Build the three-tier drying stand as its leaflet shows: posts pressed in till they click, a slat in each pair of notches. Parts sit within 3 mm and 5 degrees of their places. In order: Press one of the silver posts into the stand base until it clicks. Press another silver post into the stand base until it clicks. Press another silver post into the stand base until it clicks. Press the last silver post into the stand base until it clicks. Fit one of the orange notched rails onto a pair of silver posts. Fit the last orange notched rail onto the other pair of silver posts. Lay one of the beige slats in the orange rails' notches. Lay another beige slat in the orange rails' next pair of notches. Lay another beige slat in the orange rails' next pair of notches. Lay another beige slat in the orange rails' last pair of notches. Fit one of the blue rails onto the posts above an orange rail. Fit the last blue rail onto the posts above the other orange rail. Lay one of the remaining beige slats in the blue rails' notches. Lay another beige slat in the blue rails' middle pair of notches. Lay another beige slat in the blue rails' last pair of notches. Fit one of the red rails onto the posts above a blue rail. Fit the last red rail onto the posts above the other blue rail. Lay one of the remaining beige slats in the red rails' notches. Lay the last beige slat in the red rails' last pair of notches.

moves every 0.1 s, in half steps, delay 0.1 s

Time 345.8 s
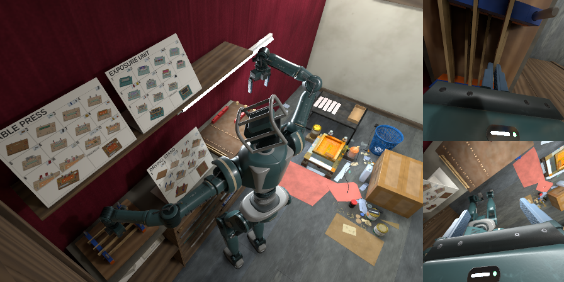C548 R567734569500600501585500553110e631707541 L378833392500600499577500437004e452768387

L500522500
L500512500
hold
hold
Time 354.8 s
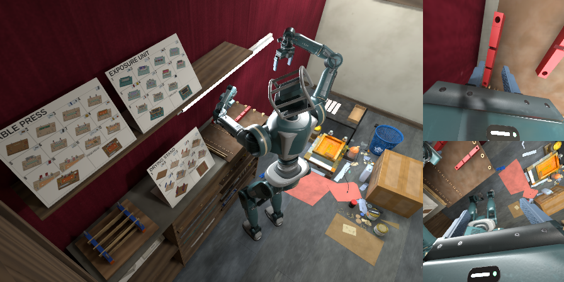C548 R613734625500600501586499552110e676707596 L519834639477596518576529442038e511777558

L496500499
hold
hold
hold
L492512502500498500500
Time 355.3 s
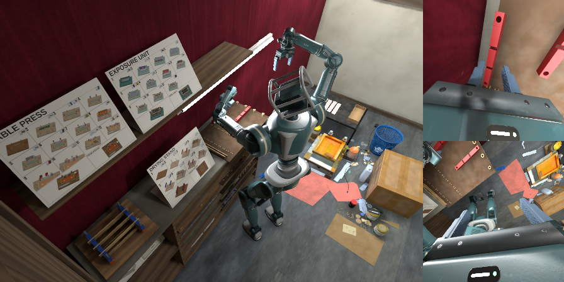C548 R613734625500600501586499552110e676707596 L519834639477595518576530442038e511777557

L485526505500496502500
L479546509
L478558511
L482558510
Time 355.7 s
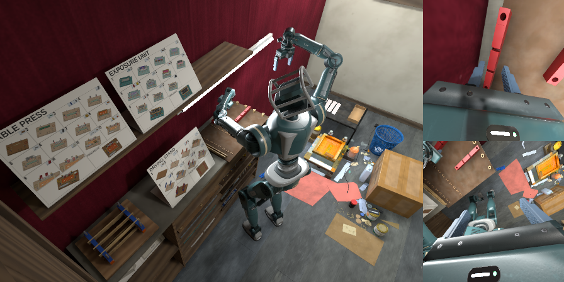C548 R613734625500600501586499552110e676707596 L516841640475595518577530444038e512779558

L488546511
L492532508
L495520503500498500500
L498510500
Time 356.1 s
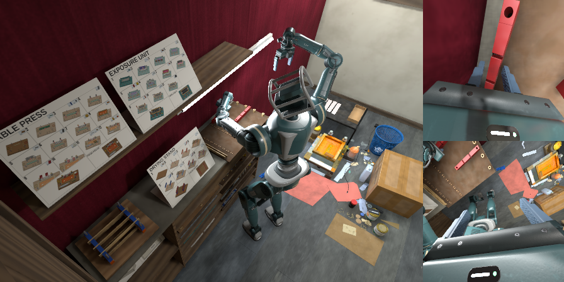C548 R613734625500600501586499552110e676707596 L513850642475595518577530444038e516784559

hold
hold
L500500500500500500461
hold
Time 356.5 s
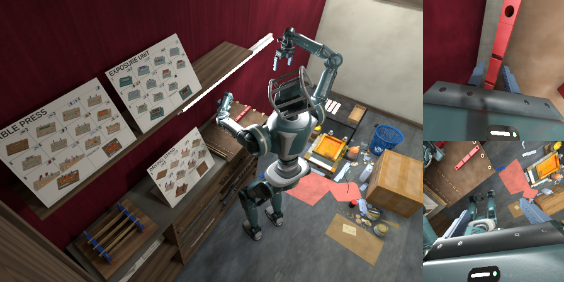C548 R613734625500600501586499552110e676707596 L513851642475595518577530444037e516785559

hold
hold
hold
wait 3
L500484500
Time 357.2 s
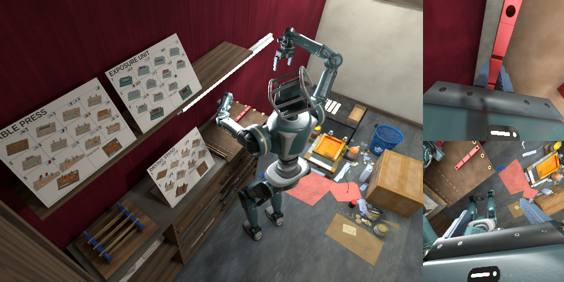C548 R613734625500600501586499552110e676707596 L513851642475595518577530444019e516785559

L500468498
L500448490
L501438477
L500434455500498500500
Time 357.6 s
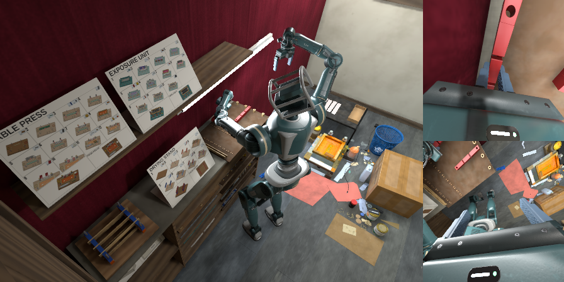C548 R613734625500600501586500552110e676707596 L513843640475595518577531444019e514782558

L501434432500496498500
L502434407500494498500
L502432391499492496500
L503432385499492496500
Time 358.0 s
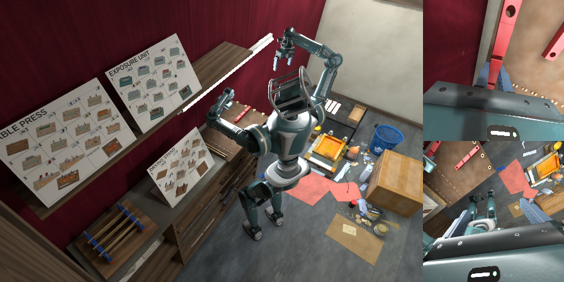C548 R613734625500600500586500552110e676707596 L514829625475595518579530447019e500775548

L503430383499492496500
L505432382500492498500
L505432384500492498500
L503432385500492498500
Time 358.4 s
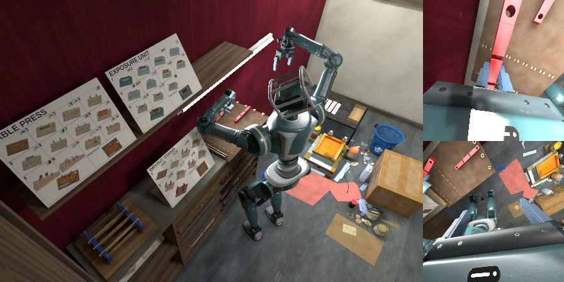C548 R613734625500600500586500552110e676707596 L515815600477596518583529452019e487770531

L503432385497492497500
L503432385497492497500e476462419
L501434383500492498500e482450410
L486444380500492498500e484464389
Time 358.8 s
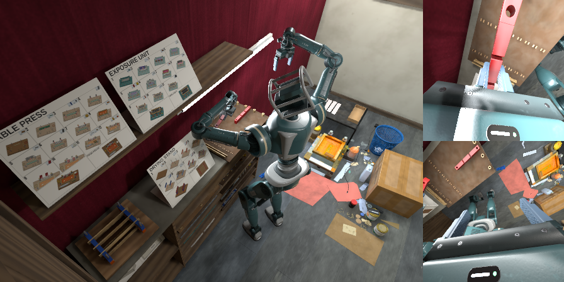C548 R613734625500600500586500552110e676706596 L515800576477596517586528456019e480763514

L467458380499492496500e490490373
L448472385499492496500e501506358
L434484388497492497500
L436492404497492497500
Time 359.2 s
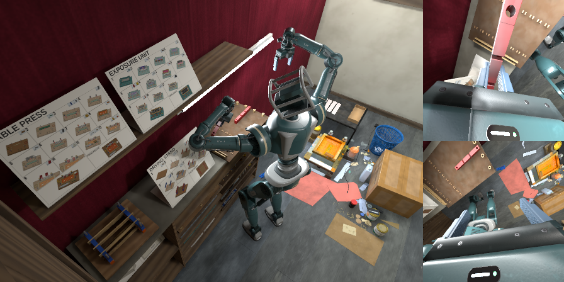C548 R613735625500600500586500552110e676707596 L508792552478596516588526462019e478759488

L443496420500494498500
L459500444500496498500
L472500465
L486498485
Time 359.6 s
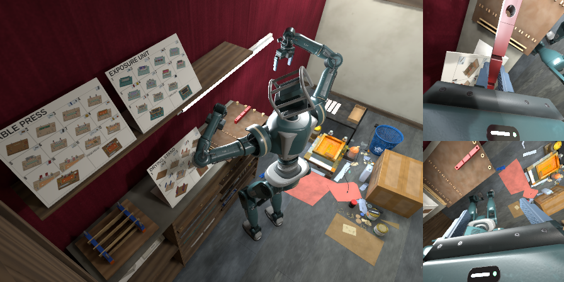C548 R613734625500600501586500552110e676707596 L497792536480597515590525465019e484764463

L495498495
hold
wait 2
B499502500
B498505500
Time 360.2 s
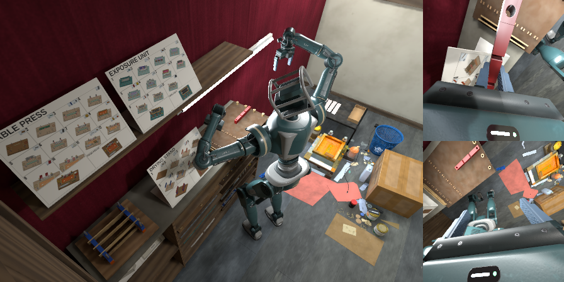C548 R613734625500600501586499552110e676707596 L496791535479597515590525465019e485765461

B497508500
B496511500
B495515500
L500500500 B493518501
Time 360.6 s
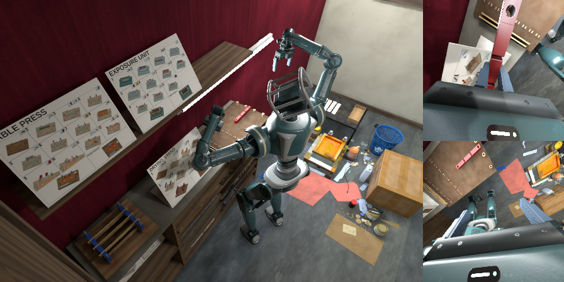C548 R611734622500600501586500552110e674707593 L494791533479597515590525465019e483765458

B492521501
B491523500
B490526500
B489529501
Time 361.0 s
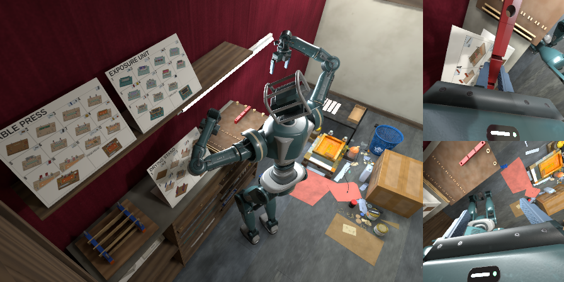C548 R605734615500600501585500552110e669707586 L488791525479597515590525465019e478765451

B489531501
B488533500
B487535500
B486537501
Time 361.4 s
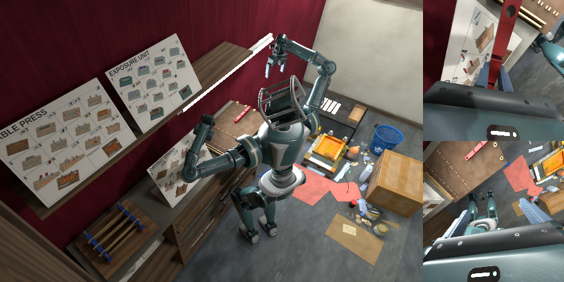C548 R596734604500600501585499552110e660707575 L480792514479597515590524465019e469765440

B486538501
B485539501
B485540501
B485540501
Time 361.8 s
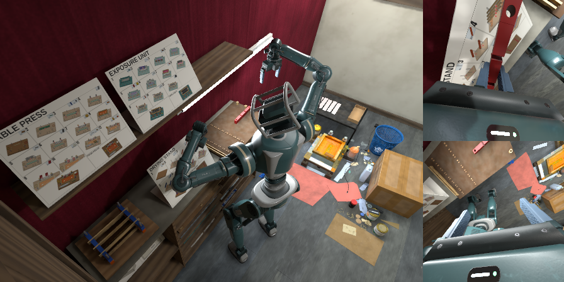C548 R586734591500600501585500552110e649707562 L469791500479597515591524465019e459765426

L500500500 B485541500
B485540500
B485540501
B485540501
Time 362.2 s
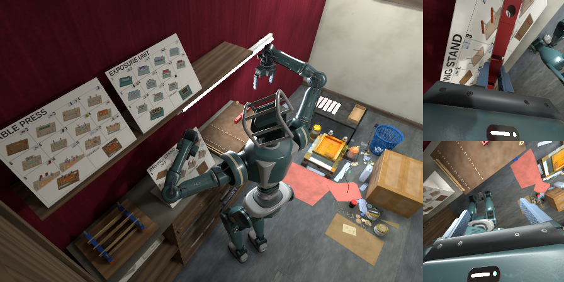C548 R574734576500600501585499552110e638707547 L458792486479597515591524465019e448765411

B485539501
B486538501
B486536501
B487534500
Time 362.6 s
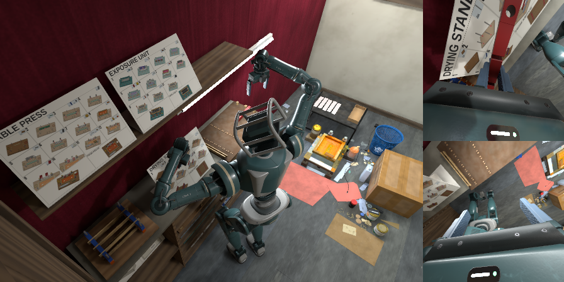C548 R563734562500600501585499553110e627707534 L448792471479597514591524466019e438765397

B488532500
B489530501
B490528501
B490525500
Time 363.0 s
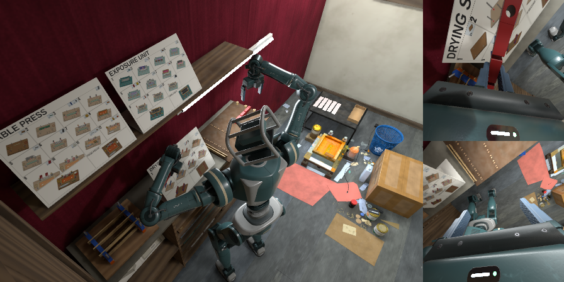C548 R554734550500600501585499553110e618707522 L439792459479597514591524466019e429765385

B491522500
B493519500
B494517501
B495514500
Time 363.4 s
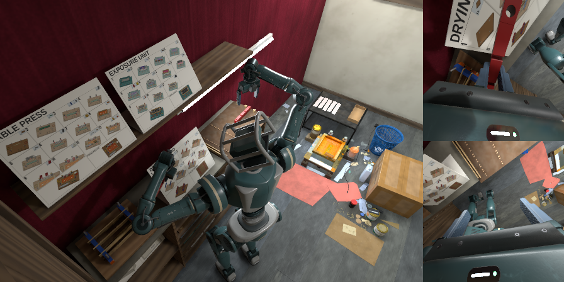C548 R548734542500600501585499553110e612707514 L433791451479597514591525466019e423765376

B496510500
B498506500
hold
hold
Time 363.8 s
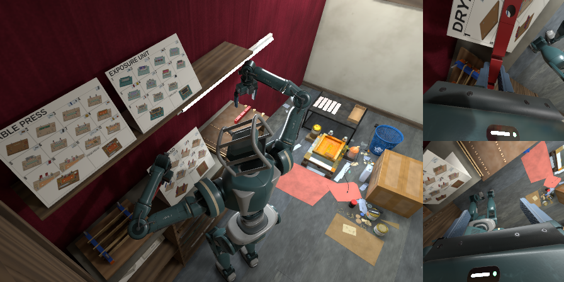C548 R545734538500600501585499553110e609707510 L430792447479597515591524466019e420765372

hold
hold
hold
L491500488500496498500
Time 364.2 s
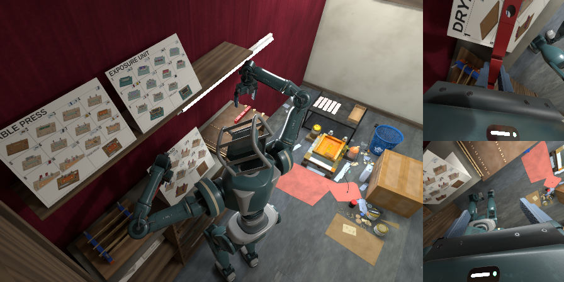C548 R545734538500600501585499553110e609707510 L430792447479597514591525466019e420765372

L480500473502490498500
L464500452501484496500
L450500435501478494500
L436500419502468489500
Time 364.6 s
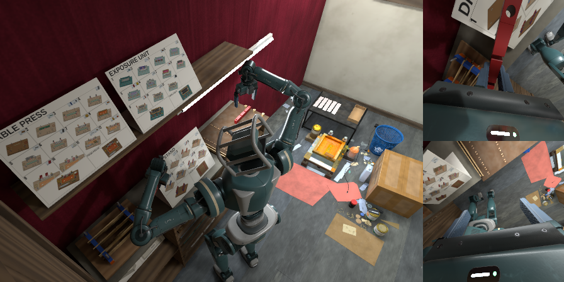C548 R545734538500600501585500553110e609707510 L424792440481597513594522474019e423766366

L424500410502462489500
L415500407502460489500
L410502410502458489500e544496456
Re502498502 L404510420500456488500e531482471
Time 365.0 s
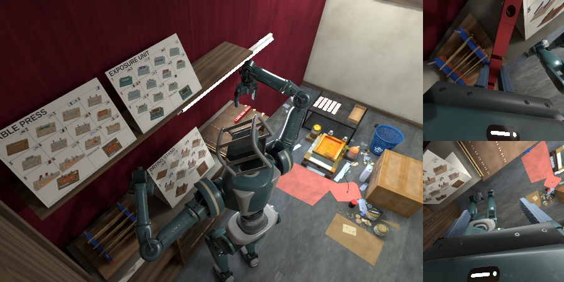C548 R545734538500600501585500553110e609707510 L408792421486598510599514501019e435769352

L399518429500454490500e514482489
L399536437498452490500e502492498
L404552440498454490500e491496508
L404564442498454490500e484496513
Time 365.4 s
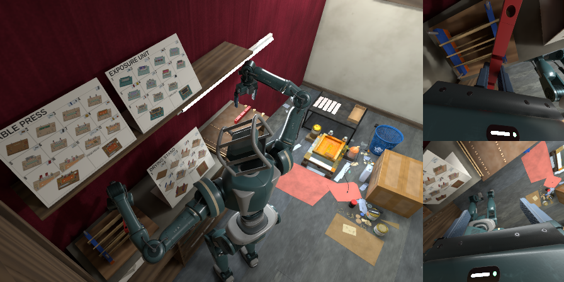C548 R545734538500600501585500553110e609707510 L387797406492599506594506534019e438766348

L407566444498456492500e478496521
L407562444496456493500e471498528
L407556444494454493500e461504541
L421542453495458495500
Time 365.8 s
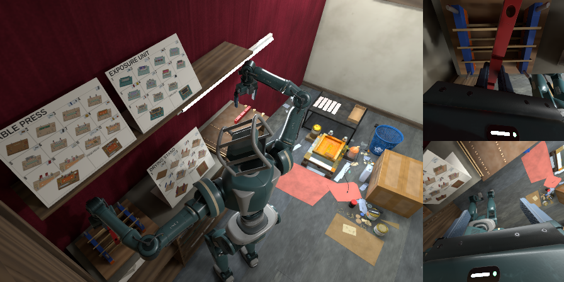C548 R545734538500600501585500553110e609707510 L368811392497600503578500562019e434766352

L440532466497466496500
L461522479498480498500
L475518489
L487512497
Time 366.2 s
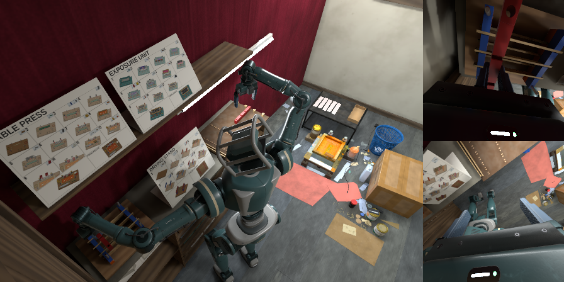C548 R545734538500600501585499553110e609707510 L356817385500600500563500577019e427767360

hold
hold
hold
hold
hold
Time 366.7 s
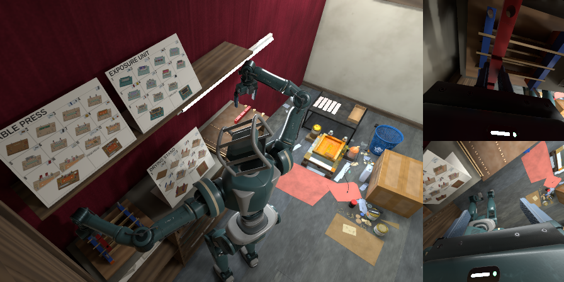C548 R545734538500600501585499553110e609707510 L355818385500600500564500577019e427767361

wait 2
L492502491
L482504481
L479508476
L481510477
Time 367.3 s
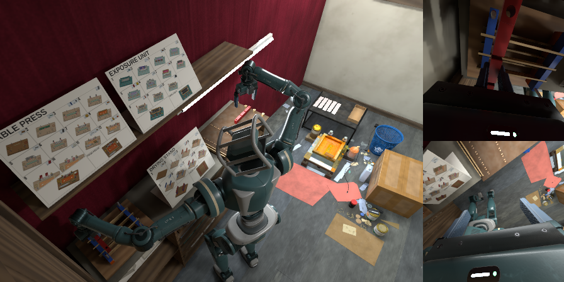C548 R545734538500600501585499553110e609707510 L354818383500600500564500577019e426767362

L489512484
L494516493
L500520498
L500526500
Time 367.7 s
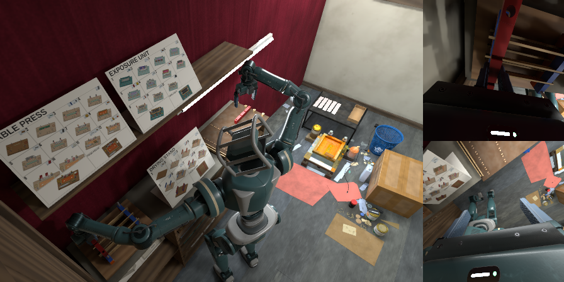C548 R545734538500600501585499553110e609707510 L351821379500600500564500577019e424767364

L500536500
L500540500
L500534500
L498522500
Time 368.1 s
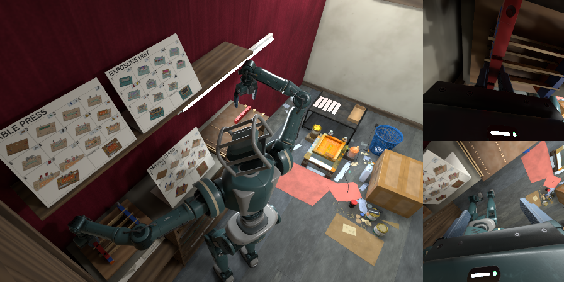C548 R545734538500600501585499553110e609707510 L351828379500600500564500577019e424767364

L500512502
hold
hold
hold
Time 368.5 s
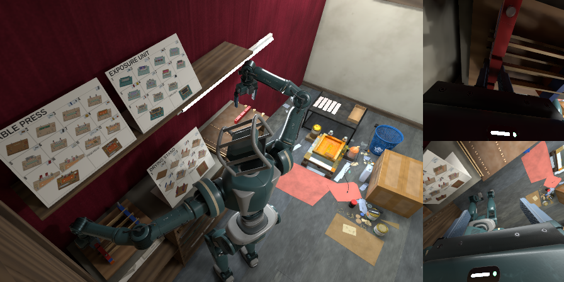C548 R545734538500600501585500553110e609707510 L351831379499600499564501577019e424768365

L498502500500500500514
L498500500
hold
hold
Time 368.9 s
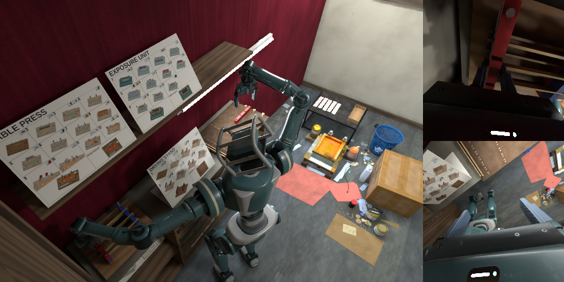C548 R545734538500600501585499553110e609707510 L351831379499600499564501577032e424768365

hold
hold
L500484500
L500466500
L502442502
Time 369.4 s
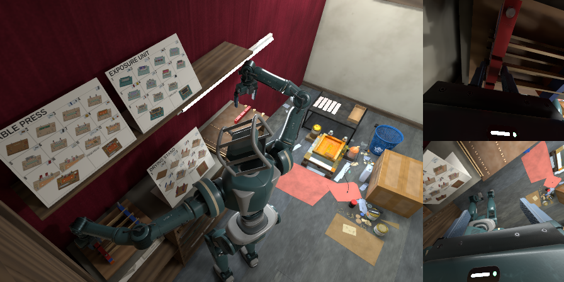C548 R545734538500600501585499553110e609707510 L351830379500600499564501577033e424768365

L509428506500500500503
L534440526
L561462547e528498457
L587488564
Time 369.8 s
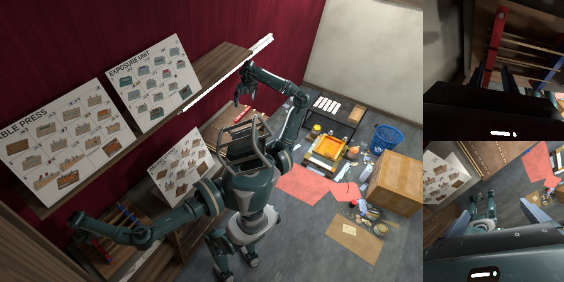C548 R545734538500600501585499553110e609707510 L354817382499600500564501577036e426766362

L602502577
L607504582
L607496584
L609490584e512504487
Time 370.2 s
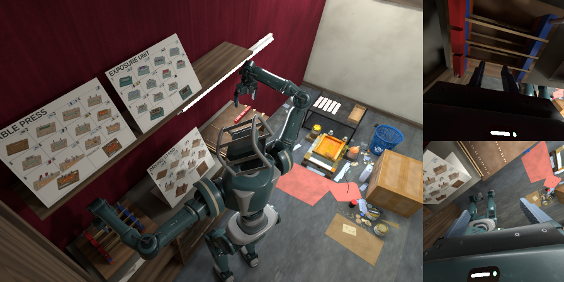C548 R545734538500600501585499553110e609707510 L373816397499600500564501577036e434765353

L609486584500500498500
L607484584
L606484586
L601488591
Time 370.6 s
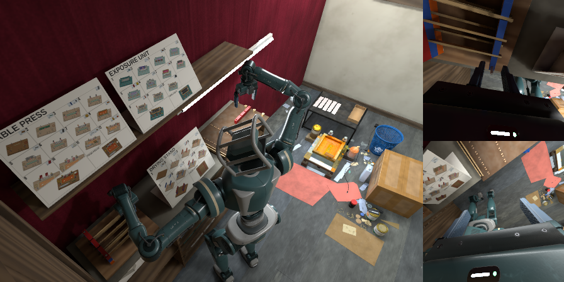C548 R545734538500600501585499553110e609707510 L395813415498600499564501577036e435766351

L598492598
L593496601
L586500601
L574502593500500500500
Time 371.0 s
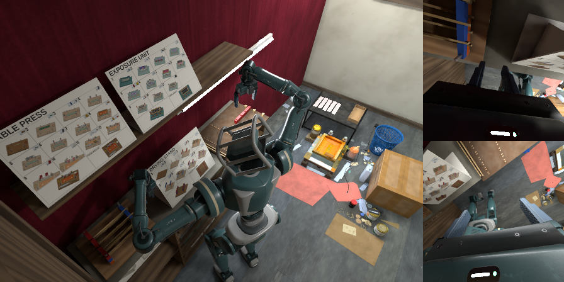C548 R545734538500600501585499553110e609707510 L415810435499600500564501577036e426766361

L561500579
L544500556
L530500535
L513500516
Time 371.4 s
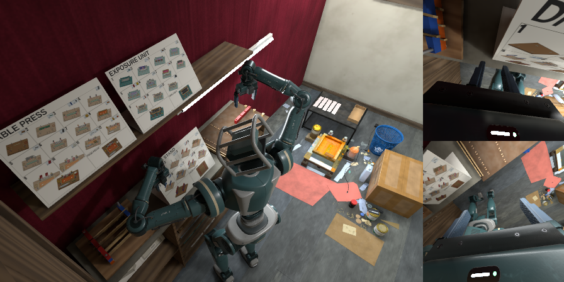C548 R545734538500600501585499553110e609707510 L428810451499600499564502577036e417768379

hold
L500500500
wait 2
B501498500
B502496500
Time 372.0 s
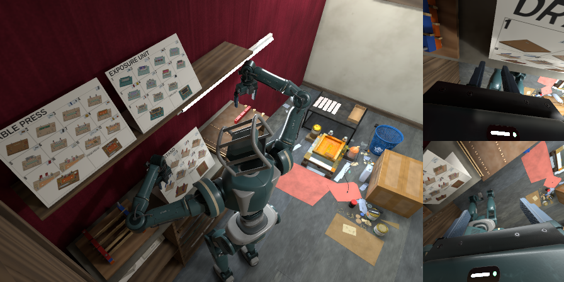C548 R545734538500600501585499553110e609707510 L430810453499600500564501577036e416769381

B503492500
B504489500
B505486500
B506484500
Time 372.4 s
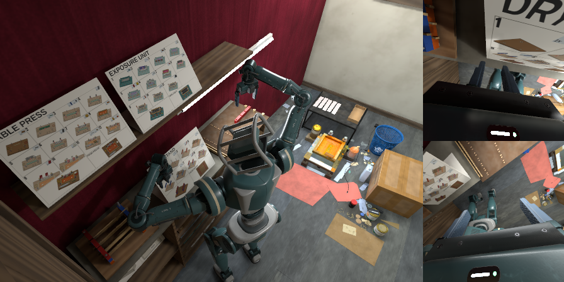C548 R547734541500600501585499553110e611707513 L432811456499600500564501577036e418769384

B507481500
B509477500
B510475500
B510473500
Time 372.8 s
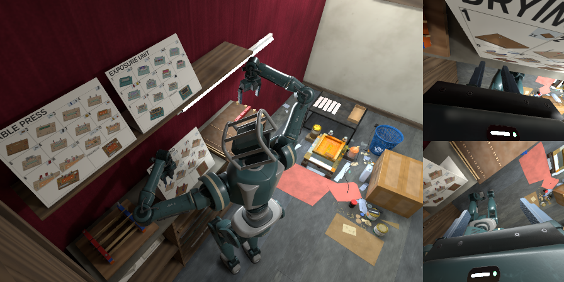C548 R552734547500600501585499553110e616707519 L437811462499600500564501577036e423769391

B511470500
B512468500
B513466500
B513465500
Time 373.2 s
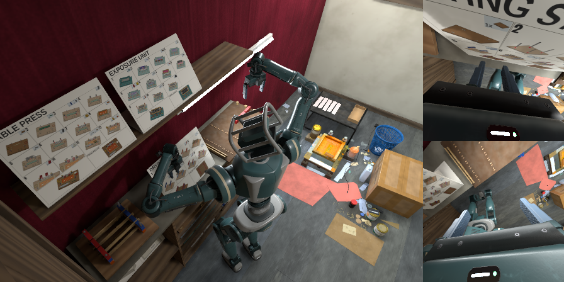C548 R560734558500600501585499553110e624707530 L445810473499600500564501577036e431769401

B514464500
B515462500
B515461500
B515460500
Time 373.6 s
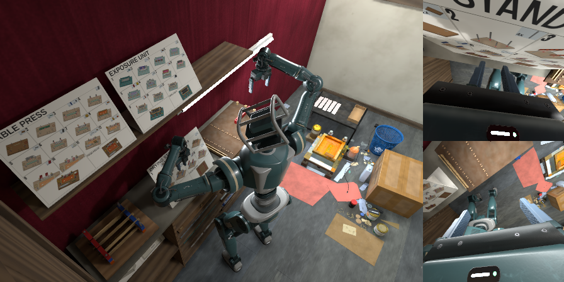C548 R570734571500600501585499553110e634707543 L455810486499600500564501577036e441769414

B515460500
B515459500
B516459500
B516459500
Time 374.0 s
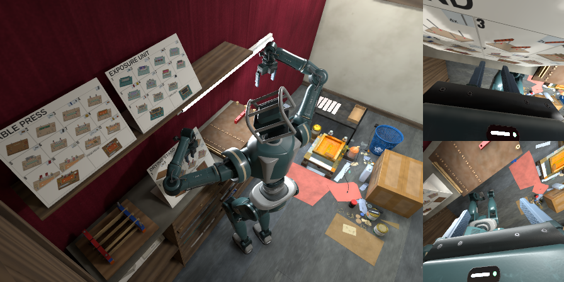C548 R581734586500600501585499553110e645707558 L466811501499600500564501577036e452769429

B515460500
B515461500
B515462500
B514463500
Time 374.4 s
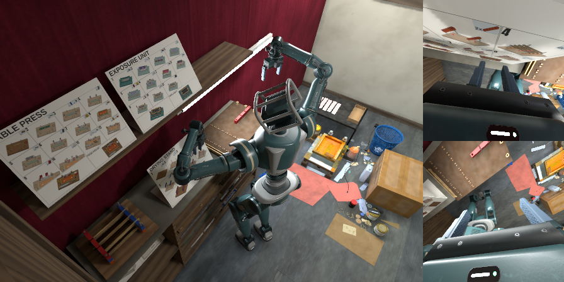C548 R592734601500600501585499553110e655707572 L477810516499600500564501577036e462769444

B513464500
B513466499
B513467499
B512469500
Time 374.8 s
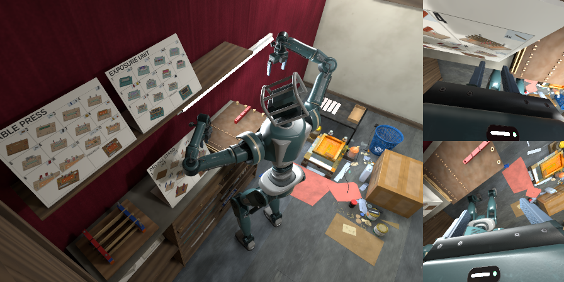C548 R602734614500600501585500553110e665707585 L487810529499600500564501577036e472769457

B511472501
B510474500
B509476500
B507479500
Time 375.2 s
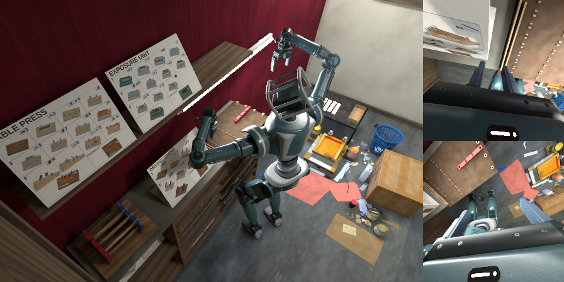C548 R609734624500600501585500553110e673707596 L494810539499600500564501577036e480769467

B506482500
B506485500
B505488500
B504491500
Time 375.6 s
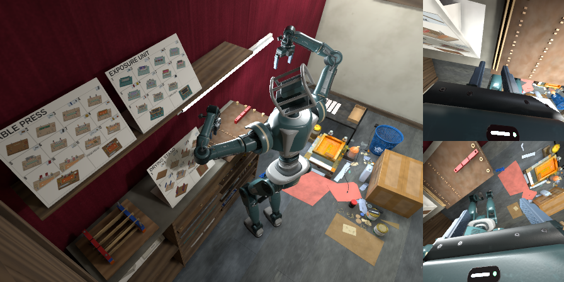C548 R614734631500600501585500553110e678707603 L500810546499600500564501577036e485769474

B502494500
hold
hold
hold
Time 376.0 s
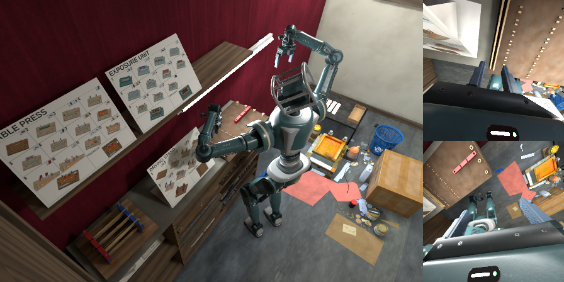C548 R616734634500600501585500553110e680707605 L501810549499600500564501577036e487769477

hold
hold
L509500514500506500500
L519502531500514500500
